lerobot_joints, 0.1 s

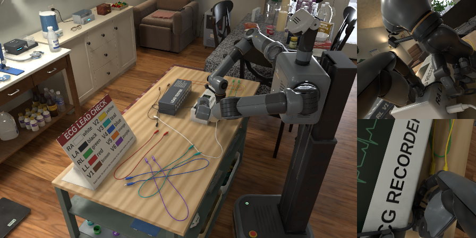R joints 44 89 -79 113 -97 57 -9, 381 -283 32, 36 45 -82, -62 -54 -57, 0, tips 13 37 107, 25 54 110, 6 45 63, -14 43 57. L joints 82 13 -112 81 70 21 15, 445 -275 98, -5 -56 -83, 2 83 -56, 0, tips 16 -47 121, 24 -54 126, 6 -52 125, -13 -48 121. Torso joints 702. Base. Camera 565 1322 1129, 2 -82 -57, -100 -2 0
{"right_j1.pos": 44.0, "right_j2.pos": 88.9, "right_j3.pos": -79.3, "right_j4.pos": 112.9, "right_j5.pos": -97.2, "right_j6.pos": 56.9, "right_j7.pos": -9.3, "right_grip.pos": 0, "right_thumb_x.pos": 12.6, "right_thumb_y.pos": 37.0, "right_thumb_z.pos": 106.6, "right_index_x.pos": 24.6, "right_index_y.pos": 54.5, "right_index_z.pos": 109.7, "right_middle_x.pos": 5.6, "right_middle_y.pos": 44.9, "right_middle_z.pos": 63.1, "right_ring_x.pos": -13.5, "right_ring_y.pos": 42.6, "right_ring_z.pos": 56.6, "left_j1.pos": 82.3, "left_j2.pos": 13.3, "left_j3.pos": -111.5, "left_j4.pos": 81.3, "left_j5.pos": 69.9, "left_j6.pos": 20.8, "left_j7.pos": 14.9, "left_grip.pos": 0, "left_thumb_x.pos": 16.1, "left_thumb_y.pos": -47.1, "left_thumb_z.pos": 120.6, "left_index_x.pos": 24.0, "left_index_y.pos": -53.7, "left_index_z.pos": 125.8, "left_middle_x.pos": 5.6, "left_middle_y.pos": -51.8, "left_middle_z.pos": 125.2, "left_ring_x.pos": -12.6, "left_ring_y.pos": -47.6, "left_ring_z.pos": 121.0, "t1.pos": 701.5, "forward.pos": 0.0, "left.pos": 0.0, "turn_left.pos": 0.0}

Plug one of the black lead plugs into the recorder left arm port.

{"right_j1.pos": 44.3, "right_j2.pos": 88.3, "right_j3.pos": -79.0, "right_j4.pos": 111.5, "right_j5.pos": -96.3, "right_j6.pos": 57.3, "right_j7.pos": -10.7, "right_grip.pos": 0, "right_thumb_x.pos": 20.1, "right_thumb_y.pos": 52.6, "right_thumb_z.pos": 97.9, "right_index_x.pos": 23.6, "right_index_y.pos": 36.7, "right_index_z.pos": 97.0, "right_middle_x.pos": 5.6, "right_middle_y.pos": 44.9, "right_middle_z.pos": 63.5, "right_ring_x.pos": -13.6, "right_ring_y.pos": 42.5, "right_ring_z.pos": 56.7, "left_j1.pos": 82.2, "left_j2.pos": 11.5, "left_j3.pos": -113.4, "left_j4.pos": 78.9, "left_j5.pos": 69.5, "left_j6.pos": 21.5, "left_j7.pos": 16.6, "left_grip.pos": 0, "left_thumb_x.pos": 17.0, "left_thumb_y.pos": -45.9, "left_thumb_z.pos": 121.4, "left_index_x.pos": 22.9, "left_index_y.pos": -44.6, "left_index_z.pos": 122.5, "left_middle_x.pos": 5.6, "left_middle_y.pos": -47.6, "left_middle_z.pos": 123.8, "left_ring_x.pos": -13.0, "left_ring_y.pos": -47.5, "left_ring_z.pos": 121.0, "t1.pos": 700.8, "forward.pos": -0.1, "left.pos": 0.0, "turn_left.pos": 0.0}
